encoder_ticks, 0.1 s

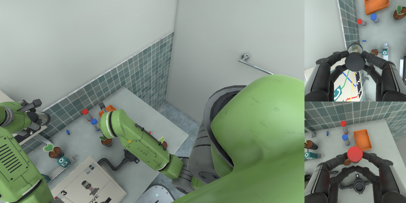R joints -27 -32 54 105 128 116 -109, 469 -66 222, 56 3 -82, 4 -100 0, 27, tips 18 -21 146, 18 22 146, -18 6 142, -18 -6 142. L joints -3 -14 80 73 129 136 133, 572 168 358, 54 -4 -84, -84 -2 -54, 29, tips 19 22 145, 18 -23 145, -18 -22 146, -18 23 145. Torso joints 775. Base. Camera 96 -43 814, 49 -35 -80, -58 -81 0
1740,1683,2664,3239,3502,3368,807,27,18,-21,146,18,22,146,-18,6,142,-18,-6,142,2009,1887,2961,2882,3520,3590,3566,29,19,22,145,18,-23,145,-18,-22,146,-18,23,145,775,0,0,2048

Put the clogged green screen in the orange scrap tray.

1741,1684,2664,3238,3502,3367,807,11,18,-5,140,18,-1,137,-18,-1,139,-18,0,139,2009,1888,2960,2882,3521,3590,3566,14,18,-2,134,22,12,128,-14,12,129,-14,-12,128,775,0,0,2048
